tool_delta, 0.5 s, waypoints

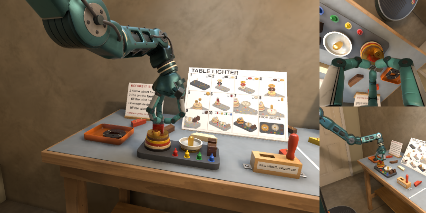R 12 195 595, -16 99 3, -95 -16 25, 16, tips 0 -15 136, 13 8 137, -16 9 137. Base. Camera 300, 1 24 97, 100 -4 0

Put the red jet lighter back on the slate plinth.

R500498514500500500484t500504497i490498494m509495495 B500500500
